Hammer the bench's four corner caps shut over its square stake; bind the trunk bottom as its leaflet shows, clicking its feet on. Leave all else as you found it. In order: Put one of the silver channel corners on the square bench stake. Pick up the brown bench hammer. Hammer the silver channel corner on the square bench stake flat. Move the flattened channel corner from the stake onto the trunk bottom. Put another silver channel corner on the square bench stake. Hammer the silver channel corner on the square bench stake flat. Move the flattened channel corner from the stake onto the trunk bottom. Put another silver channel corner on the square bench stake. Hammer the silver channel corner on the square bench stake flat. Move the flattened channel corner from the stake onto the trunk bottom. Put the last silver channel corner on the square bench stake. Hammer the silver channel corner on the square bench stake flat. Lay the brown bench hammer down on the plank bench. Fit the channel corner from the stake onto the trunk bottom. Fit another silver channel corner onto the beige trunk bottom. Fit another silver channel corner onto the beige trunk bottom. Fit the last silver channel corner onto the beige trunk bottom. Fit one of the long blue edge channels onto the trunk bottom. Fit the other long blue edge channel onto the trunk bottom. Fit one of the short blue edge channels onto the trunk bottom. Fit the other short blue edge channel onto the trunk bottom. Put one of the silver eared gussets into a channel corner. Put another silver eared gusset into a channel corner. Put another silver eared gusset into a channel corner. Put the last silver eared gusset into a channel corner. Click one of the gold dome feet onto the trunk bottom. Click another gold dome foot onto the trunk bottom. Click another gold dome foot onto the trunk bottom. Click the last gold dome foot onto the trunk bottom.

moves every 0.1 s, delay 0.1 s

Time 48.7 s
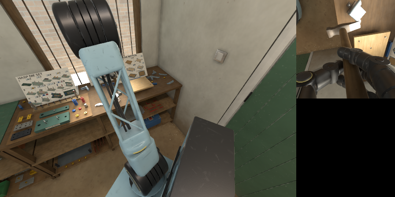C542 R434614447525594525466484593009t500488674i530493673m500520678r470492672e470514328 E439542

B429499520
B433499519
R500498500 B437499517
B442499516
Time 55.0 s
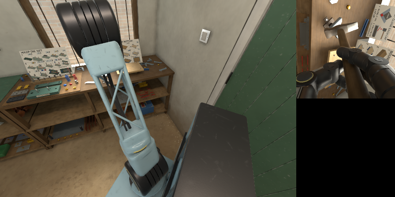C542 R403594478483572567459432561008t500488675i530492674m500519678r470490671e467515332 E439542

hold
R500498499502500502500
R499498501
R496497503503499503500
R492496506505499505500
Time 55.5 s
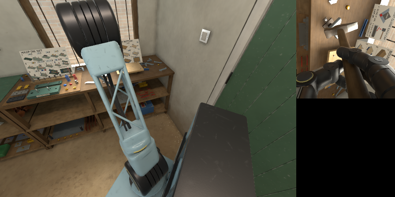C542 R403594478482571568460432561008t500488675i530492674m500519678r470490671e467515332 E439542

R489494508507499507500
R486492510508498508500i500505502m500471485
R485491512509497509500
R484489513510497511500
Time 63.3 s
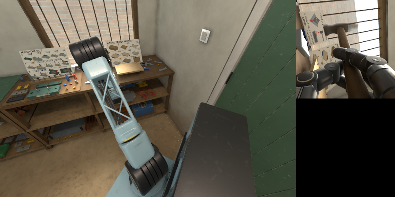C542 R411625473461469587531407481001t500490673i530485670m500515678r470490671e446542362 E439542

R514458490515501509500
R517449488519501511500i500511506m500481492r500498499
R518444487521501511500
R519443488521501511500
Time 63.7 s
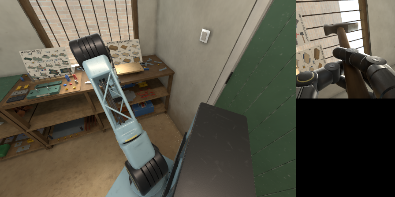C542 R417610469465453581538414466001t500491673i530485670m500515678r470490671e448539361 E439542

R517446488520501511500
R514454490517501510500
R511464493514501508500m500480490
R509473495511501506500
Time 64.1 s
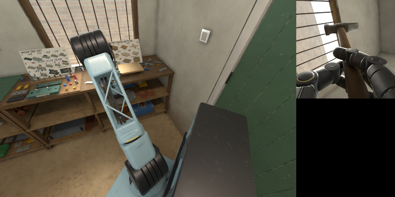C542 R425586463474430566547431446001t500491673i530486670m500515679r470489671e452535359 E439542

R504489499
R496516508499499500500
R487554521488499495500
R480601535475499489500
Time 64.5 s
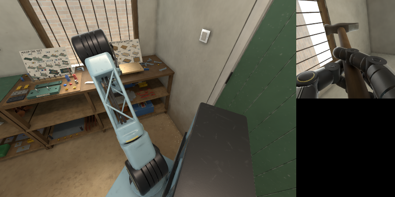C542 R425587465474428565548432444001t500491673i530486670m500515679r470489671e450539363 E439542

R479637539465499484500
R484661531459499481500
R490631520467500485500t500517491i500511506m500479489
R488521521494500498500
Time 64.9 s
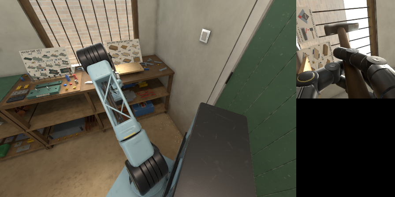C542 R417645479461474588528405485001t500491674i530486670m500515678r470489671e442557375 E439542

R485429523515500508500t500518490i500503501m500482493r500501501
R488424508
R492462488503500503500i500507503m500486495
R491492476496499500500i500505503m500484494r500499499
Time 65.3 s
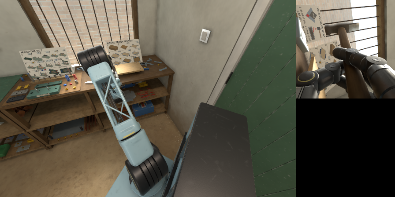C542 R412629485463465586532408477000t500492673i530486669m500516679r470490672e443550370 E439542

R492492475495500499500
R494491479497500499500i500507504r500497498
R495494486498500500500
R497497494
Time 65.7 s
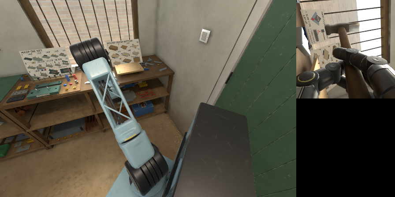C542 R409627475461474588528405485000t500492673i530486669m500516679r470490671e445542362 E439542

hold
R500498500
hold
hold
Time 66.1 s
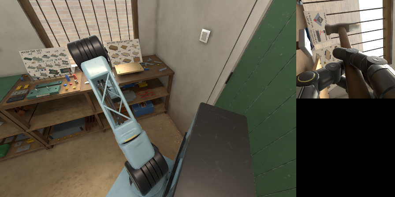C542 R409627474461476589527405486000t500492673i530486669m500516679r470490671e445541361 E439542

hold
R500498501i500508505
R500497501
hold
hold
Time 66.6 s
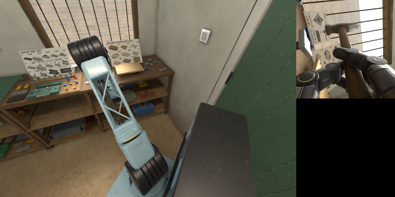C542 R409627474461476589527405486000t500492673i530486670m500516679r470490671e445541361 E439542

hold
R503490497505500503500
R507480494508500505500
R511469492512500507500
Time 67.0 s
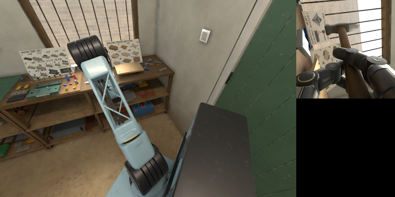C542 R410625474461473588528405484000t500492673i530486670m500516679r470490671e445541361 E439542

R514462490515501509500
R518454488519501510500
R521446485521501511500
R521443485522501511500
